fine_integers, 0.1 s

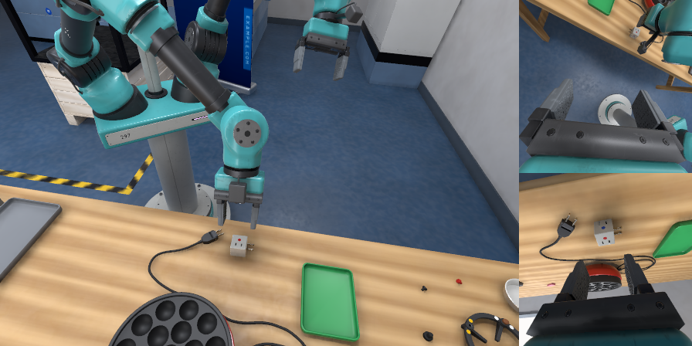R 733 -13 106, 35 -24 -90, 58 81 1, 56. L 566 290 306, 44 -38 -81, -45 -88 16, 94. Camera 1034 -163 565, -60 39 -69, 50 86 5
73333,-1278,10582,8301,25854,-1781,5600,56560,28996,30634,26760,-5804,7768,9400

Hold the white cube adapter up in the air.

73354,-1251,10482,8297,25855,-1770,5600,56560,28992,30629,26758,-5804,7766,9400
